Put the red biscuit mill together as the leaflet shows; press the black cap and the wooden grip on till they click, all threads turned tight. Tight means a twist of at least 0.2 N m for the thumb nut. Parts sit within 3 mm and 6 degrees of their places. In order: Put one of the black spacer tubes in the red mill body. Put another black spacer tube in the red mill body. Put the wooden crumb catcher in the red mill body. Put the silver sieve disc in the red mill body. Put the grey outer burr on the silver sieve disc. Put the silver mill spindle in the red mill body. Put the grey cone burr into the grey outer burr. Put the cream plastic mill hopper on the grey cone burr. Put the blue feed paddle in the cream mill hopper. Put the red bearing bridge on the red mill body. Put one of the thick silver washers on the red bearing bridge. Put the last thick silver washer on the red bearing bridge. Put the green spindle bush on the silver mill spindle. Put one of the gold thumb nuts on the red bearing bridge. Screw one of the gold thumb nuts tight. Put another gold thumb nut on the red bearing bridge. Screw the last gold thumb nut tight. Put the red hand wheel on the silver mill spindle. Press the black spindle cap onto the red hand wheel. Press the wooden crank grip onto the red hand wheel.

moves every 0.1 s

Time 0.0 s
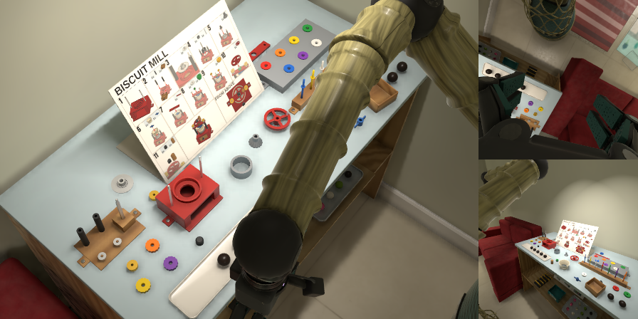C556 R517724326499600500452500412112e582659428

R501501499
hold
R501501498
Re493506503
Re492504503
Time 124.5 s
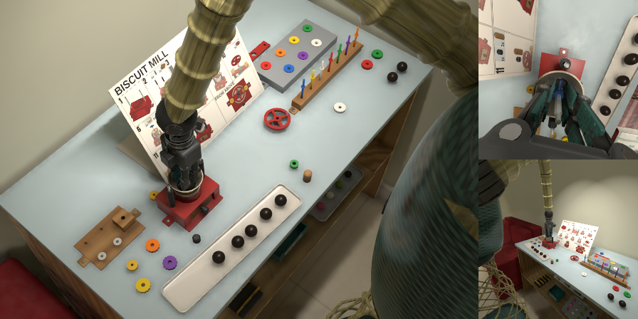C556 R476789430500600500570500429021e527618423

R501493499
R501480499
R501465499
R501453498
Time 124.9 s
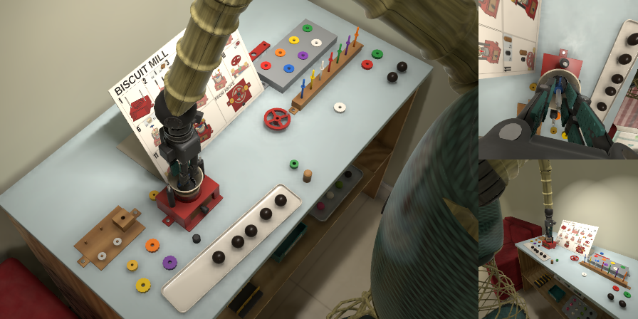C556 R476780430500600500570500429021e531612422

R503452504500500500503e520478511
R506459517e519484520
R511472531499499500507e517492532
R514482543e515500541
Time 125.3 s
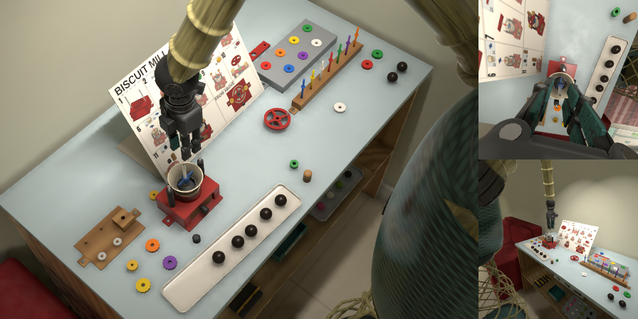C556 R479763437500600500571500429028e543599426

R517489549500499499505e513506546
R517491551e513509546
R517491550500498500504e513510544
R517491550e514511542
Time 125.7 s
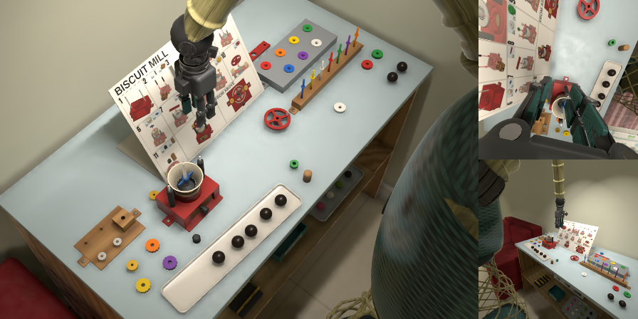C556 R486758459500600499572499431038e552597442

R517491550501499500505e514512540
R518492550501499500500e514513539
R518491550501498500505
R517491550
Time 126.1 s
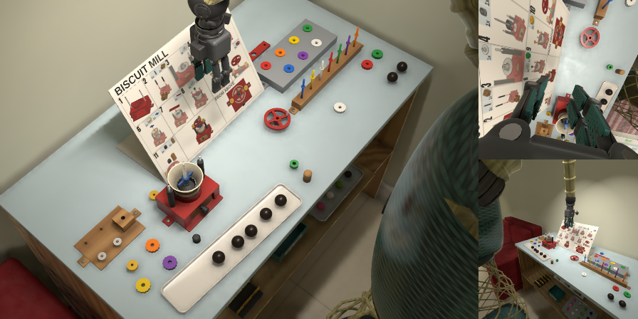C556 R493754482500600499573500432048e563596457

R517491550501499499504
R517492549
R517491549500498500505
R518491549
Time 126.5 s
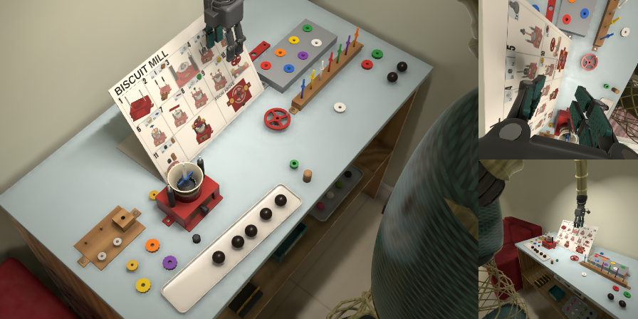C556 R500750504500600499575499434058e574598470

R518491550501499500500
R517491550501499500500
R516491549501498500500
R516492549
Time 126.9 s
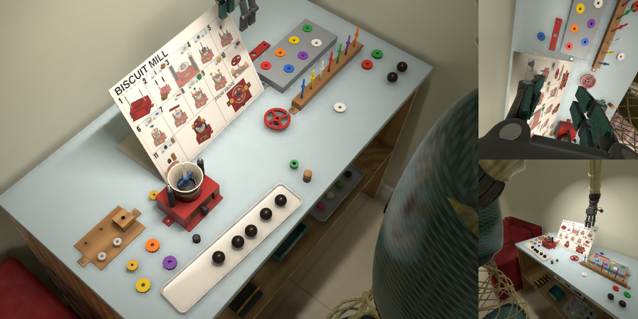C556 R507746527500600499576500435058e585602481

R515497547501499500500
R513505544501499500500
R510519537
R506534529501499499500
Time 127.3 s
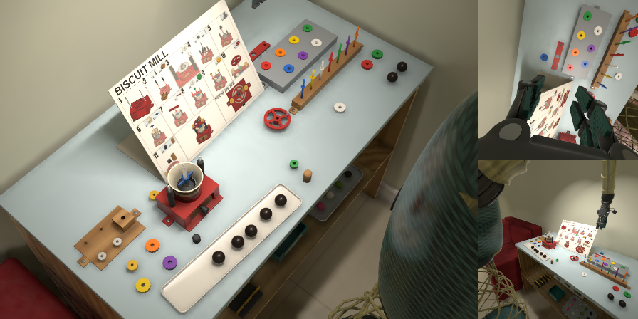C556 R515748547499600499577500436058e589610490

R502545522
R498549518
R495549512
R494547506
